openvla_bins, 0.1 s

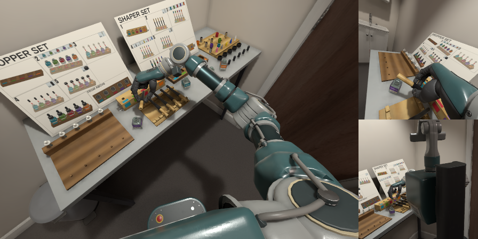R -149 -85 575, -30 77 56, -95 -18 -27, 13, tips 15 33 124, 24 61 125, 6 61 125, -10 41 59, -22 41 54. Base. Camera 532, 0 -55 -83

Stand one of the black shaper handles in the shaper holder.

125 125 126 120 131 140 0 128 128 128 128 128 128 128 128 128 128 128 128 128 128 128 128 128 128
